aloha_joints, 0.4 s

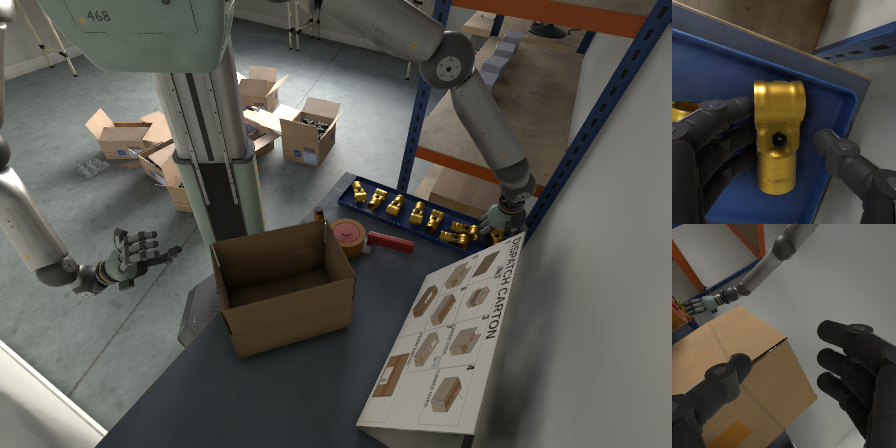R joints 19 27 -83 50 -37 94 12, 268 -48 146, -4 89 46, 43 -40 81, 50, tips 0 -34 145, 23 33 146, 0 33 147, -23 33 147. L joints 35 68 -122 35 -17 24 -15, 156 836 31, -16 23 -96, 32 93 17, 45, tips 0 32 145, 23 -31 146, 0 -30 147, -23 -30 146. Torso joints 926. Base. Camera 809 291 776, -69 7 -72, 6 100 4
[0.604, 1.182, -2.133, 0.612, -0.298, 0.417, -0.268, 0.36, 0.000, 0.032, 0.145, 0.023, -0.031, 0.146, 0.000, -0.030, 0.147, -0.023, -0.030, 0.146, 0.339, 0.466, -1.448, 0.864, -0.642, 1.644, 0.206, 0.40, 0.000, -0.034, 0.145, 0.023, 0.033, 0.146, 0.000, 0.033, 0.147, -0.023, 0.033, 0.147, 0.926, 0.000, 0.000, 0.000]

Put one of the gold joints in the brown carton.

[0.551, 1.133, -2.122, 0.526, -0.271, 0.459, -0.237, 0.24, 0.000, 0.024, 0.145, 0.023, -0.033, 0.146, 0.000, -0.023, 0.147, -0.023, -0.025, 0.147, 0.338, 0.465, -1.444, 0.867, -0.645, 1.639, 0.206, 0.40, 0.000, -0.035, 0.145, 0.023, 0.034, 0.146, 0.000, 0.034, 0.147, -0.023, 0.033, 0.146, 0.926, 0.000, 0.000, 0.000]
